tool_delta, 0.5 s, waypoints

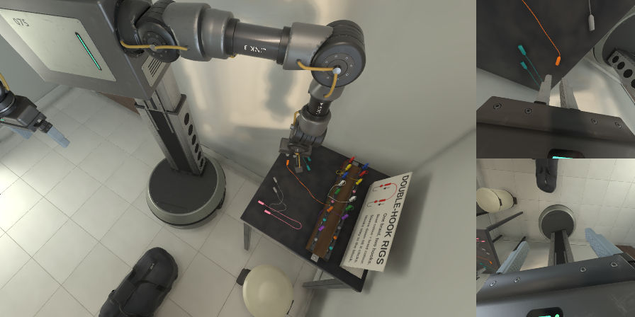R -532 500 355, 0 100 0, -97 0 25, 110. L 195 817 482, 6 95 29, -98 -1 22, 18. Base. Camera 1689, -2 87 49, 100 3 0

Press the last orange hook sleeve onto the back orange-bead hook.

R500500500 L498503509501495503500
